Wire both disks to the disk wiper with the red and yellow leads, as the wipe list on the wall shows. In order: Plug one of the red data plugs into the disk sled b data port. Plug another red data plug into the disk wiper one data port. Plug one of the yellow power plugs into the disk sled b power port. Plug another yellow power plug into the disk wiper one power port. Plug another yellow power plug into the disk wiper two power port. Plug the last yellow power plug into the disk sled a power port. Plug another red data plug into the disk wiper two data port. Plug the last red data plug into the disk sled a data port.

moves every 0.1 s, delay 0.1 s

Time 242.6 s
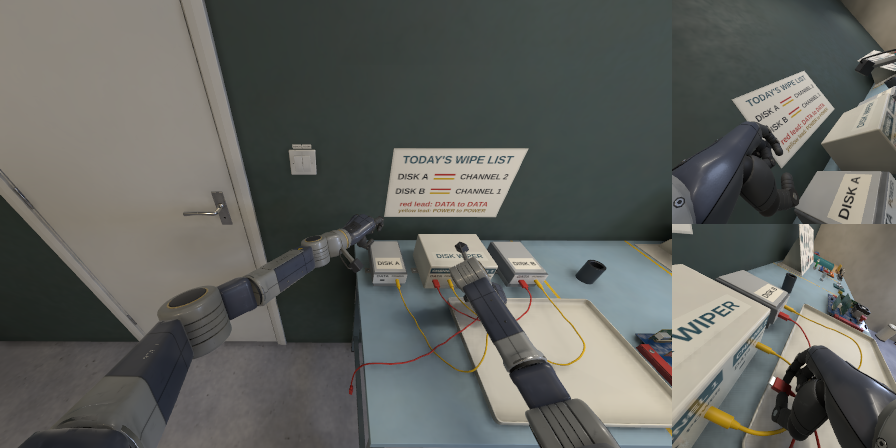C537 R610660364500597525600500499005t518532606i518560608m507545562r490544556l478542551e591618272 L535626400553571547447571453016t517475606i517431607m506457575r490460566l479461560e445593307 E500537

hold
hold
hold
hold
hold
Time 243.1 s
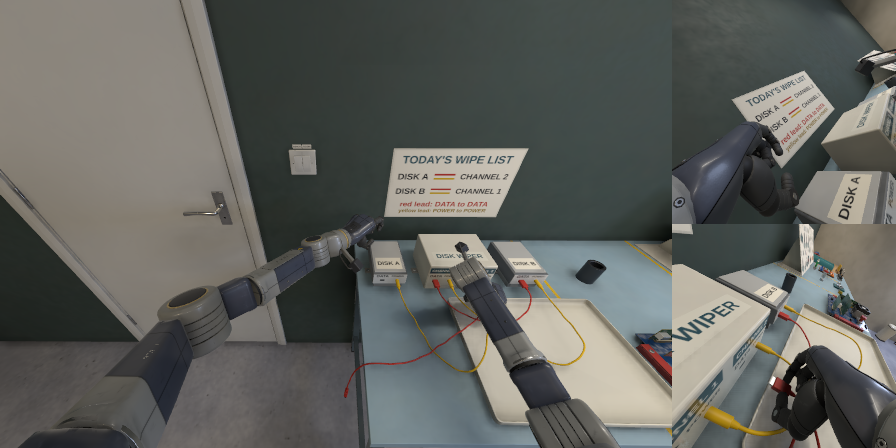C537 R610660364500597525600500499005t518532606i518560608m507545562r490544556l478542551e591618272 L535626400553571547447571453016t517475606i517431607m506457575r490460566l479461560e445593307 E500537

hold
hold
hold
hold
hold
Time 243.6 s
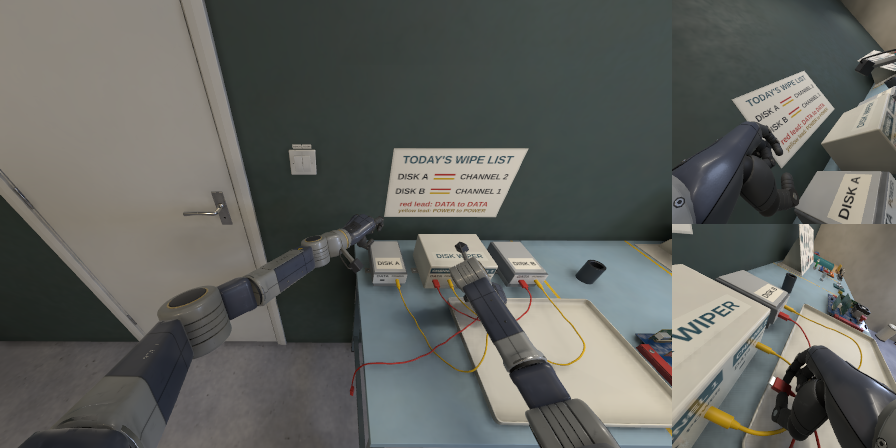C537 R610660364500597525600500499005t518532606i518560608m507545562r490544556l478542551e591618272 L535626400553571547447571453016t517475606i517431607m506457575r490460566l479461560e445593307 E500537

hold
hold
hold
hold
hold
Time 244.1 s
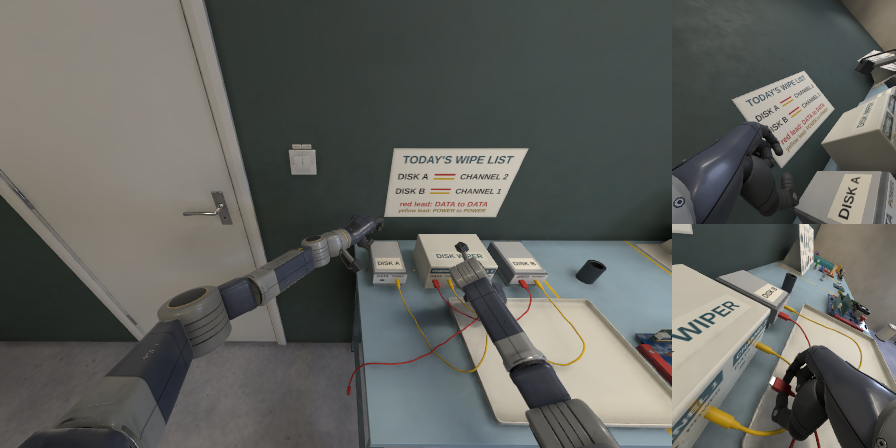C537 R610660364500597525600500499005t518532606i518560608m507545562r490544556l478542551e591618272 L535626400553571547447571453016t517475606i517431607m506457575r490460566l479461560e445593307 E500537

hold
hold
hold
hold
hold
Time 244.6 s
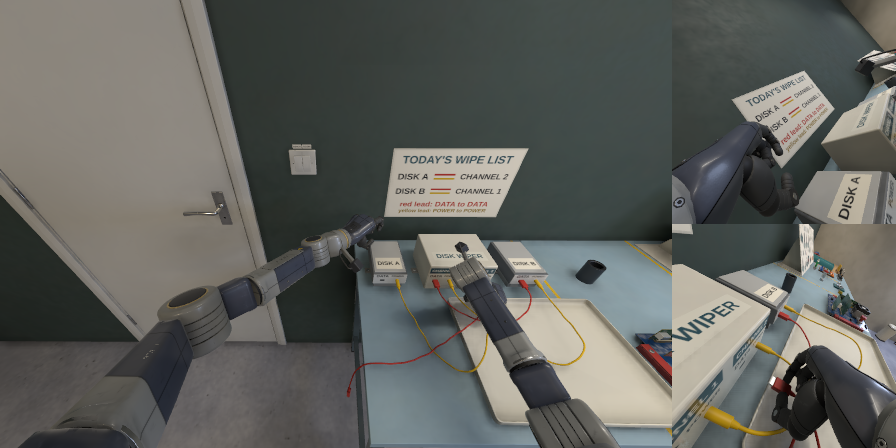C537 R610660364500597525600500499005t518532606i518560608m507545562r490544556l478542551e591618272 L535626400553571547447571453016t517475606i517431607m506457575r490460566l479461560e445593307 E500537

hold
hold
hold
hold
hold
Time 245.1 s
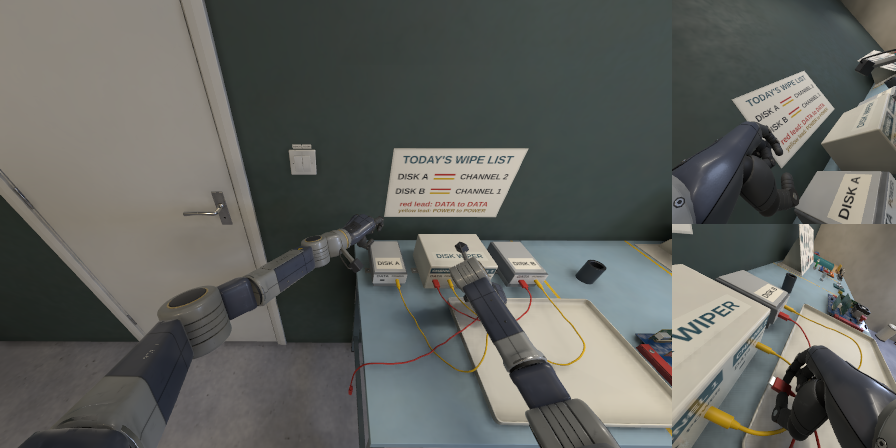C537 R610660364500597525600500499005t518532606i518560608m507545562r490544556l478542551e591618272 L535626400553571547447571453016t517475606i517431607m506457575r490460566l479461560e445593307 E500537

hold
hold
hold
hold
hold
